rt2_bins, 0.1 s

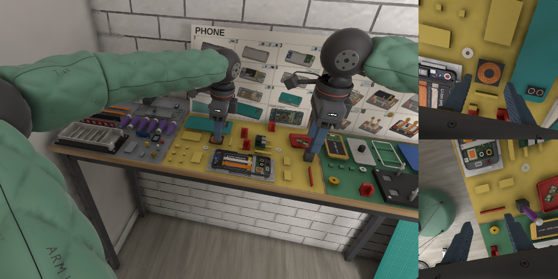R 703 219 131, 0 -1 -100, 100 2 0, 50. L 796 468 43, 0 0 -100, 100 3 0, 51. Camera 190 362 488, 77 17 -62, 24 -97 3

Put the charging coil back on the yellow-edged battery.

0 128 128 128 128 128 128 139 128 128 128 128 128 128 136
